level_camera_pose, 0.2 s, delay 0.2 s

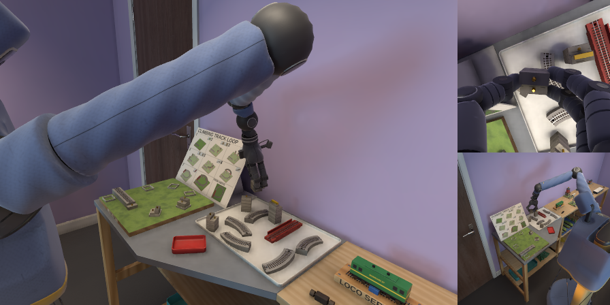R 118 421 1002, 19 96 20, 28 14 -95, 34, tips 0 -28 176, 15 28 178, -15 29 178. Camera 566, 1 29 96, 100 -2 0
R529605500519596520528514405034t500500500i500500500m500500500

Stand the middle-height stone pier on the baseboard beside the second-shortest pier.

R514602486523593530554513417019t500530487i500474490m500474491
